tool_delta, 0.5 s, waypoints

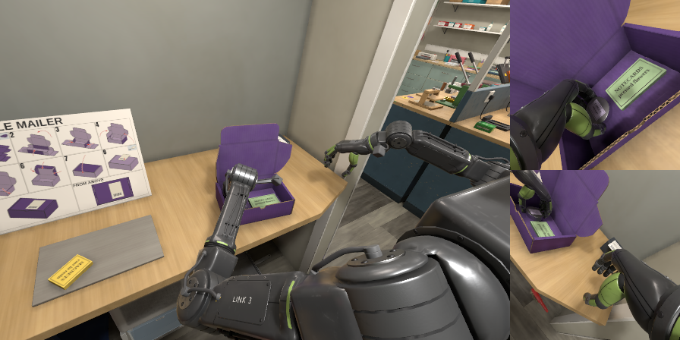R 331 452 688, -11 99 9, -79 -14 60, 51, tips 15 14 124, 21 80 125, 4 79 125, -12 80 121, -28 82 109. L 1 574 600, 0 100 -1, 18 -1 -98, 48, tips 14 -14 124, 21 -79 126, 4 -76 126, -13 -70 121, -27 -72 109. Base. Camera 1454, 6 58 82, 100 -10 0

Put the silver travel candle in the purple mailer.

R500500500500500500499t500500500i500500500m500500500r500500500l500499500 L500500502500500500485t501489499i500507499m500504499r500500500l500501500 B500500500
